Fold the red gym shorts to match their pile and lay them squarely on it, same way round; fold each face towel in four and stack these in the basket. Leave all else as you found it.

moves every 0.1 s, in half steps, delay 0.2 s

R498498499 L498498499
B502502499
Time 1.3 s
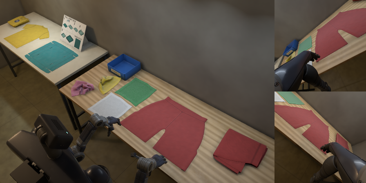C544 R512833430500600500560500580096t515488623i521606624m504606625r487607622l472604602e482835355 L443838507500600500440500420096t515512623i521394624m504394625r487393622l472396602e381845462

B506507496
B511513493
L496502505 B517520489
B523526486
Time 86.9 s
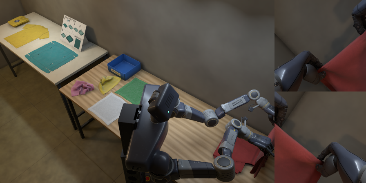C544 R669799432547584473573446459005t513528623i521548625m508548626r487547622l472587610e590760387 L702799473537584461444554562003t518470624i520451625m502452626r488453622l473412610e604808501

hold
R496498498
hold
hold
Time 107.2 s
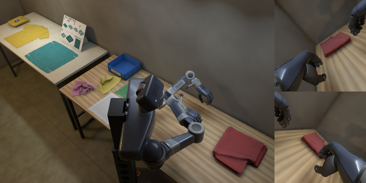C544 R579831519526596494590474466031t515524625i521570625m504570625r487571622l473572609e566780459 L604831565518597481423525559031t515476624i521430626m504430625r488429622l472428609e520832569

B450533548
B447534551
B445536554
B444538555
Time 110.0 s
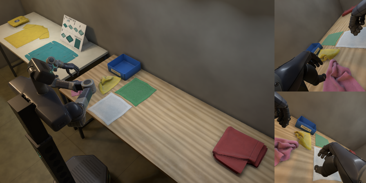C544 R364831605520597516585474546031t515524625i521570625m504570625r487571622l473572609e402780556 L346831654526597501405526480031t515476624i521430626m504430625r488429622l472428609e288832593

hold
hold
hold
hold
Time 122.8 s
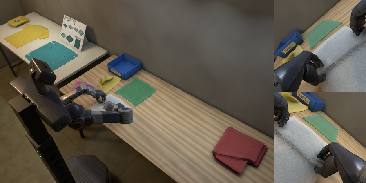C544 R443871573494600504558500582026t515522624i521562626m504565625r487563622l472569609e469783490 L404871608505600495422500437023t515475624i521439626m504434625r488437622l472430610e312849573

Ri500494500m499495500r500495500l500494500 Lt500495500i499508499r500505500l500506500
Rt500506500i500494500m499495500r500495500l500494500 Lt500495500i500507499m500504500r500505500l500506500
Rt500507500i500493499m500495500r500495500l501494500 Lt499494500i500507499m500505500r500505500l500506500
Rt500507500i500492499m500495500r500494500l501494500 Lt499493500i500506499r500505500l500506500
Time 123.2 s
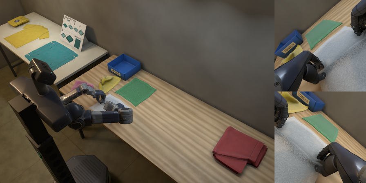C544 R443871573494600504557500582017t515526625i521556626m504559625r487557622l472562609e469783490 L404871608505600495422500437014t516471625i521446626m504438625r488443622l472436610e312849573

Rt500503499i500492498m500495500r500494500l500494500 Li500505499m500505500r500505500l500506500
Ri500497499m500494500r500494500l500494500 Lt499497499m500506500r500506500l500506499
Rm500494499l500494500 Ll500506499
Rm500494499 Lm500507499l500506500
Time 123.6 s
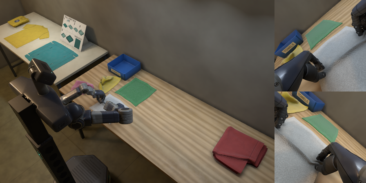C544 R443871573494600504557500582012t515526625i522552626m504555626r487550622l472554609e469783490 L404871608505600495422500437009t516470626i522449626m504442626r488449622l472444610e312849573

Rt500510499i499496499m500498499 Lt500482495i499507497m500504497
Rt502521494i499490496m500495497 Lt502470490i498513495m500506496
Rt503533489i498484493m501492496 Lt503461484i497517492m500508495
Rt503536486i498481492m501490495
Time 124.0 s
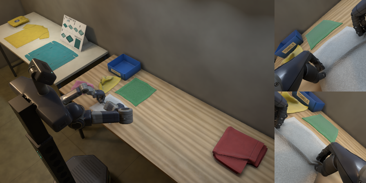C544 R443871573494600504557500582010t515527625i521551626m504552626r487547622l472549609e469783490 L405871608505600495422500437007t516470625i522451625m504445626r488453622l472450610e312849573

Rt502532487i497483492
Rt502532486m501492496 Lt503467485i496520491m501506498
Rt503534486i497482491m501491496
hold
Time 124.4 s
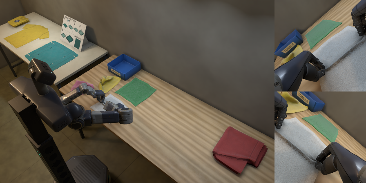C544 R443871573494600504557500582003t516531624i521549625m504549624r487547622l472549609e469783490 L404871608505600495422500437001t516464625i523449626m504448623r488453622l472451610e312849573

Lt503466485
Rt502533486
hold
Li497521490
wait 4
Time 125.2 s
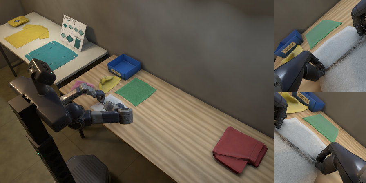C544 R443871572494600504558500582002t517532625i522550625m506549625r487547622l472549609e469783490 L404871608505600495422500437001t516464625i522448626m505448624r488453622l472451610e312849573

hold
R498498499501500498500 L499498502
R498490499 L499488502
R500482500 L498480499503500499500
R499474497503500499500 L497474497503500497500
R497470497503500497500 L497472497
R498470499e501480498 L498470499503500497500
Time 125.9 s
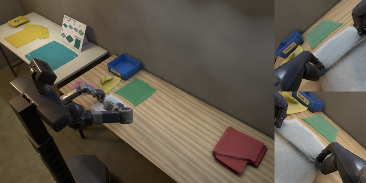C544 R443868573495600505558499582002t517532625i522550626m506548625r487547622l472549609e469781489 L405868608505600496422501437001t516464625i522448626m505448624r488453622l472451610e312848574

R500470500502500496500e500474500 L500468500e501488522
R500468500503500497500e503476499 L500468500501500498500
R499466502503500497500 L499466502502500496500
R501462503503500497500 L501462503504500495500
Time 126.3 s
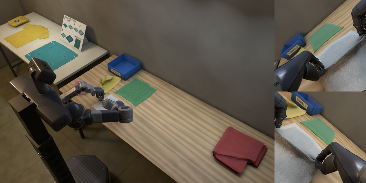C544 R443861573497600507558496582002t517532625i522550626m506549625r487547622l472549609e469776488 L405861608506600497422503437001t516464625i522448626m505448624r488453622l472451610e313846579

R501460503504500495500 L503460503504500495500
R505458504504500495500 L506458507506500496500
R509458510504500495500e499472497 L509458510506500496500
R511458514507500494500e498470499 L510460511505500494500
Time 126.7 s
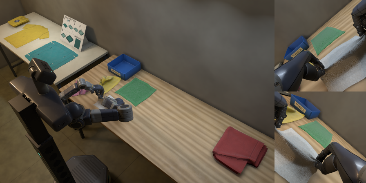C544 R444853574500600510557492581002t517532624i522550626m506549625r487547622l472549609e469771487 L406853610510600500422508437001t516464625i522448626m505448624r488453622l472451610e314844583

R513462515507498494500 L513462515505500494500
R515464515507500494500 L514464517507500494500
R516468518507500494500 L516470518507500494500
R518474519505500494500 L516474518505500494500
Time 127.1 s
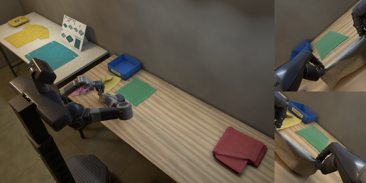C544 R447844577504599514557486581002t517533624i522550626m506549625r487547622l472549609e469766486 L409844613514599505423514438001t516463625i522448626m505448624r488453622l472451610e317841590

R519478522505500494500 L519478522505500494500
R520482524507500494500 L520480524507500494500e510486526
R522484525507500494500e498496510 L522484525507500494500
R524486526507500494500 L524486526505500494500
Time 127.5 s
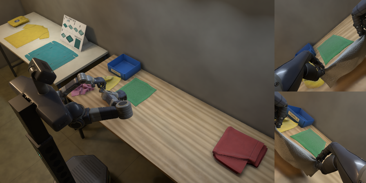C544 R452839582508598519556480580002t517533624i522551626m506549625r487547622l472549609e469765487 L413839618518598509424520439000t516463625i522448626m505448624r488453622l472451610e320838595

R522488525505500494500 L522490525505500494500
R521492522504500495500 L520492524507500494500m500506497
R519496522506500496500 L519496522506500496500
R518498519507500494500i496479490 L518500519504500495500
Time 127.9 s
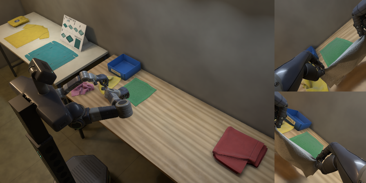C544 R457836588512597523555475579002t517533624i522551626m506549625r487547622l472549609e469765489 L419836624522597513424525440000t516463625i522447626m505448624r488453622l472451610e322836598

R514502517507500494500e500508509 L514502517505500494500
R513504515507500494500e500510511 L512502516507500494500
R511504514504500495500t502532486m499490495e502516505 L511504514507500494500
R509504510503500497500 L509504510504500495500
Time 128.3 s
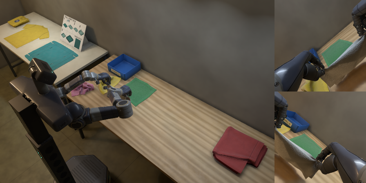C544 R461836593515595527554469578002t517533624i522551626m506549626r487547622l472549609e469767491 L423836629525595517425530441000t516463625i522447626m505448624r488453622l472451610e323835598

R505502504
R500498500501500498500 L500500500
hold
L498498499
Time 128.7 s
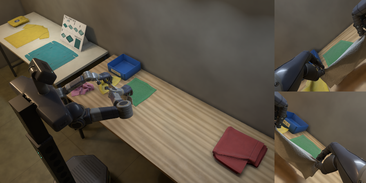C544 R463837595517594529554466577002t518533624i522551626m508549626r487547622l472549609e469770491 L425837631527594519426533442000t516463625i522447626m505448624r488453622l472451610e323836598

hold
hold
hold
hold
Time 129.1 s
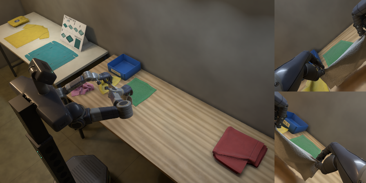C544 R463837595518594529553466577002t518533624i522551626m508549626r487547622l472549609e469770491 L425837631527594519426534442000t516463625i522447626m505448624r488453622l472451610e323836598

hold
hold
hold
hold
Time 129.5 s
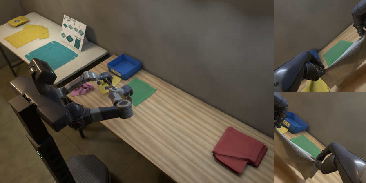C544 R463837595518594529553466577002t518533624i522551626m508549626r487547622l472549609e469770491 L425837631527594519426534442000t516463625i522447626m505448624r488453622l472451610e323836598

hold
hold
hold
hold
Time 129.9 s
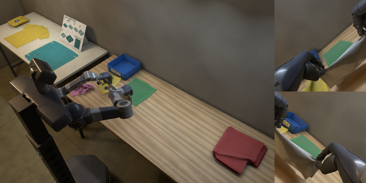C544 R463837595518594529553466577002t518533624i522551626m508549626r487547622l472549609e469770491 L425837631527594519426534442000t516463625i522447626m505448624r488453622l472451610e323836598

hold
hold
hold
R497504497 L495504496501500498500
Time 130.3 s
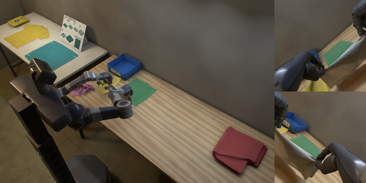C544 R463837595518594529553466577002t518533624i522551626m508549626r487547622l472549609e469770491 L425837631527594519426534442000t516463625i522447626m505448624r488453622l472451610e323836598

R495510496503500499500 L494510493503500497500
R493516492503500497500 L493514492
R491516490503500497500 L493516492503500497500
R490518489503500497500 L491518491
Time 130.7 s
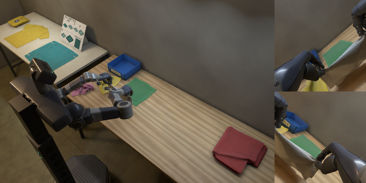C544 R463839595518594530553465577002t518533624i522551626m508549626r487547622l472549609e469773490 L424839630529594521427535442000t516463625i522447626m505448624r488453622l472451610e321838595

R490518489503500497500 L490518489503500497500
R488520488502500496500e501522498 L488518488503500497500e493508486
R487520485504500495500e499522497 L487520485503500497500e482516472
R485520485504500495500e499528493 L483522484502500495500
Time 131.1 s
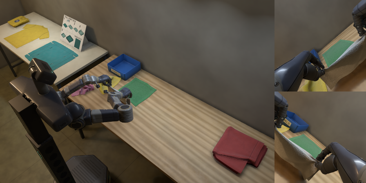C544 R461843592520593532553462576002t518533624i522551626m508549626r487547622l472549609e469778489 L423843628530593523427538443000t516463625i522447626m505448624r488453622l472451610e318841590

R484522482503500497500e497534492 L484522482504500495500
R482522481503500497500e498532490 L484522482504500495500
R482522481504500495500e497530492 L481524483503500497500
R482524481504500495500 L480524482503500497500
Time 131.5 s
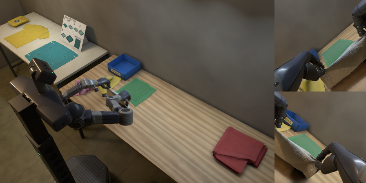C544 R458848589523591535552459575002t518533624i522551626m508549626r487547622l472549609e469785487 L420848625533591525428542444000t516463625i522447626m505448624r488453622l472451610e314846580

R480524480504500495500 L480524480504500495500
R480524480504500495500 L481524478504500495500
R481524478503500497500 L481524478503500497500
R481522478503500497500 L481524478503500497500
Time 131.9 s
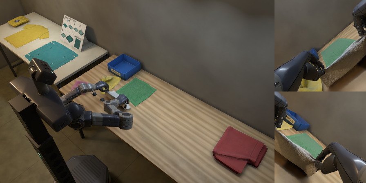C544 R454853585526589538550454574002t518534624i522552626m508549626r487547622l472549609e468792484 L416853621536589528430545445000t516463625i522447626m505448624r488453622l472451610e311850564

R480522480504500495500 L480522480504500495500
R480522480504500495500e494522493 L480520480504500495500
R481520478503500497500 L480520480505500498500
R480520480503500497500 L480520480505500498500
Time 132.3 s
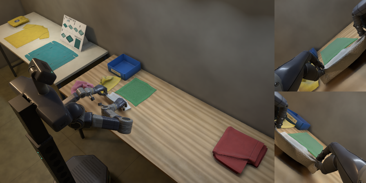C544 R450858581528587540549451572002t518534624i522552626m508549626r487547622l472549609e466799482 L412858617538587530431549446000t516463625i522447626m505448624r488453622l472451610e315850542

R482520481503500497500 L480520480503500497500
R484520482503500497500 L481518483503500497500
R483518484502500495500 L483518484503500497500
R483516484502500496500 L483516484502500496500
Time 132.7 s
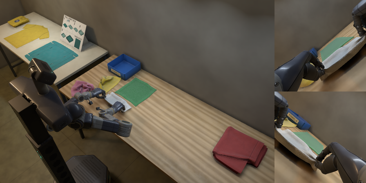C544 R447863577530585543548448571002t518534624i522552626m508550626r487547622l472549609e464804479 L408863613540585533432552448000t516463625i522447626m505448624r488453622l472451610e316847528

R485514485503500497500 L485514485502500496500
R486512487503500497500 L486512487503500497500
R488510488e497506501 L486514487
R490510489501500498500 L487512490503500499500
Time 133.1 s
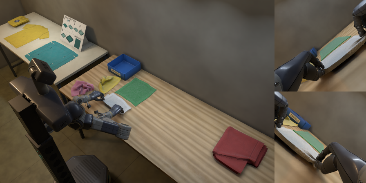C544 R444867573532583545546445569002t518534624i522552626m508550626r487547622l472549609e463808478 L406866609542584535434555449000t516463625i522447626m505448624r488453622l472451610e313845522

R491508491502500496500 L491508491
R494504495503500499500 L494504495501500498500
hold
L498500499
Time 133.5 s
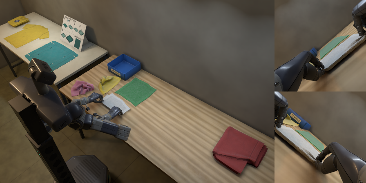C544 R442869571534582546546443569002t518534624i522552626m508550626r487547622l472549609e462809478 L403869607543583537434556450000t516463625i522447626m505448624r488453622l472451610e310844521

hold
Rt501530487i497480491 Li497522490
Rt500522492i498490496m496496496r500505500l499505500 Lt502478490i498514494m500501498r499495500l499496500
Rt498505498i500503499m497507499r500512500l499511501 Lt500496497i499498498m499492500r500488500l499488501
R498498499t498493500i500513500m498514499r500519500l499518501 L496498498t499509500i499488500m499488501r499481500l500482500
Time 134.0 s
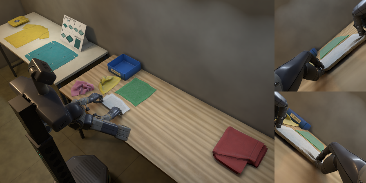C544 R442869571533582546546443569002t517534624i521553626m507550626r487548622l472550609e462809477 L403869607543582537434557450001t516463625i522447627m505447624r487452622l472450609e310844521

Rt498491500i499514499m499513499l500513500 Lt499512500i500486499m500487501r500483501
Rt498489501i499514499m499513500r500510500l500510499 Lt500513501i500486499m500490501r500490500l501493499
Rt499495500i500506499m499506500l501505499 Lt500506500i500494499m500496500l501495499
Rt500499500i500501499 Li500499500
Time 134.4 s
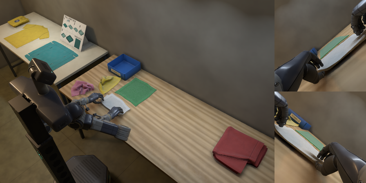C544 R442869571533582546546443569024t515527624i521567626m504565625r487566622l471567610e462809477 L403869607543582537434557450024t515473624i521434625m504433625r487433623l472433610e310844520

Ri500498500 Lm500501500
hold
R496498498 L498498499
R496496498 L498496499
L496496498
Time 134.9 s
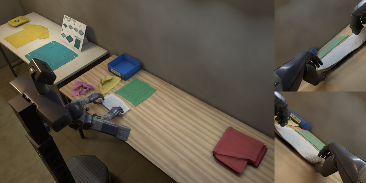C544 R442869571533582546546443569027t515526624i521568625m504568625r487568622l472570609e462809477 L403869607543582537434557450027t515474624i521432625m504432625r487432622l473430609e310844520

R498496499
hold
L498498499
Le506500496
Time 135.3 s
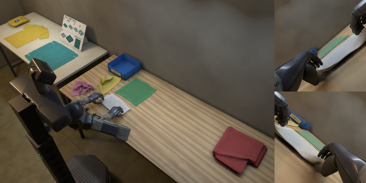C544 R441868571533582546546443569026t515526624i521567625m504568625r487568622l472570609e462809477 L403868607543582537434557450027t515474624i521432625m504432625r487432622l473430609e310844520

hold
hold
hold
hold
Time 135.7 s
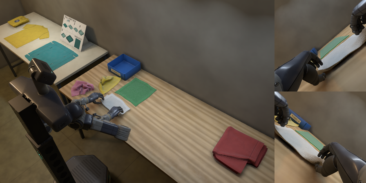C544 R442868571533582546546443569026t515526624i521567625m504568625r487568622l472570609e462809477 L403868607543582537434557450027t515474624i521432625m504432625r487432622l473430609e310844520

Le488504512
hold
R496500498e488518477
Re471542452
Re461550441
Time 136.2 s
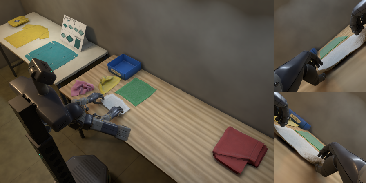C544 R441868571533582546546443569026t515526624i521567625m504568625r487568622l472570609e461811475 L403868607543582537434557450027t515474624i521432625m504432625r487432622l473430609e309844521

Re455550445
Re450550449
Re444548453
R498500499e442544459 L498498499t500502500i500497500m500497500r500497500l500497500
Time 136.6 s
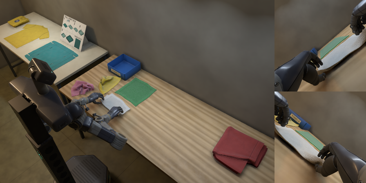C544 R441868571533582546546443569026t515526624i521567625m504568625r487568622l472570609e451822463 L403868607543582537434557450027t515474624i521432625m504432625r487432622l473430609e309844521

R495498496e458528470 L495498496t500511500i500489500m500489500r501490500l500491500
R491496490498500499500e485510485 L491496491t500513500i500487500m500487500r500487500l500487500
R488492488497500501500 L488494488499500502500
R486492487 L487494485t500507500m500495500
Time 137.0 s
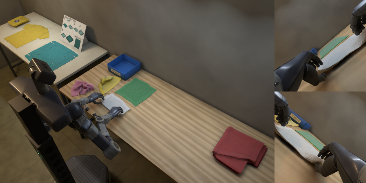C544 R441868570533582546546443569026t515526624i521567625m504568625r487568622l472570609e443828456 L403868606543582537434557450039t515480624i521426625m504426625r487426622l472424609e308843520

R486490487499500502500 L486490487497500501500
R487486485497500501500 L486486487497500501500
R490482489496500505500 L490482489497500503500t500500501e496496494
R493480492495500506500 L493480492493500506500t500499500e504500502
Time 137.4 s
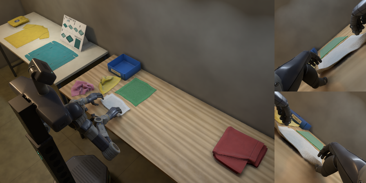C544 R438866567532583545546445569026t515526624i521567625m504568625r487568622l472570609e443827455 L400866603542583536434555449054t515488624i521419625m504419625r487419622l472417609e307842516

R495474496490500509500 L495472496489502510500t500499500e513506510
R498466499486500511500 L496464498485500513500e521514522
R497458501485500515500 L498458499485500513500
R498456499484500517500 L498456499485500515500
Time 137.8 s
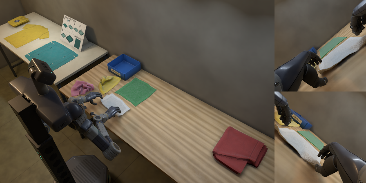C544 R437861566527588539549452573026t515526624i521567625m504568625r487568622l472570609e446824456 L399861602537588530430548447054t515488624i521419625m504419625r487419622l472417609e310843519

R498460499485500515500 L498462499485504515500
R498468499486498511500 L499472502486508516500
R502474496488496508500 L502478501491518516500
R508476493489496504500 L506482501496526514500
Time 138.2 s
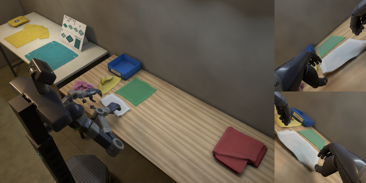C544 R437852565516595527554469578026t515526624i521567625m504568625r487568622l472570609e451821461 L399852601526595517424531443054t515488624i521419625m504419625r487419622l472417609e313849536

R514478489491496505500 L512486497497530512500
R522480486494496504500 L518488495497532512500
R529480480494496504500 L523488497497530512500
R533482475492494503500 L527488499497528512500
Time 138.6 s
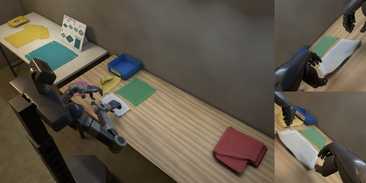C544 R439848563512597521552476582026t515526624i521567625m504568625r487568622l472570609e455815460 L400849601520597511412522458054t515488624i521419625m504419625r487419622l472417609e313851559

R536484474492494503500 L529490498498528510500
R541488472492496503500 L530492496498528510500e518472587
R544488471494498504500e504450462 L532492497498526510500e522468578
R542490470494496504500 L534492498497524507500e528468565
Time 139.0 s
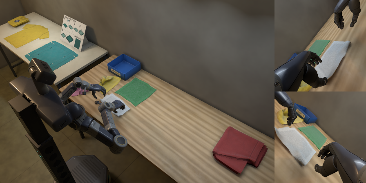C544 R447844558509598516549482585026t515526624i521567625m504568625r487568622l472570609e457805452 L407847600512599505403513479054t515488624i521419625m504419625r487419622l472417609e316846581

R542492470495496502500 L534494498497522507500
R541494472495498502500 L532496497499520508500
R537494475495498502500 L530496496499520506500
R537496477495496502500 L529498498499518506500
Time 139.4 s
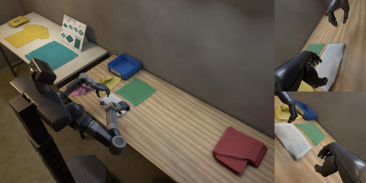C544 R457843552506599512548487587026t515526624i521567625m504568625r487568622l472570609e457795444 L414846600505600502400506497054t515488624i521419625m504419625r487419622l472417609e323839594

R532496477 L527498499498514505500
R529498480497498501500e496472485 L522498499498512504500
R517498486 L513498499499508502500
R504498495 L503500499500504500500
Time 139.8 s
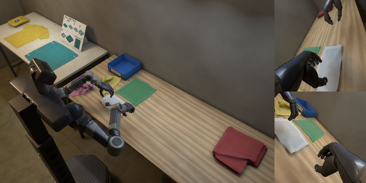C544 R465842546504600509546490588026t515526624i521567625m504568625r487568622l472570609e455789439 L421846599500600500400500510054t515488624i521419625m504419625r487419622l472417609e330833599

hold
hold
hold
hold
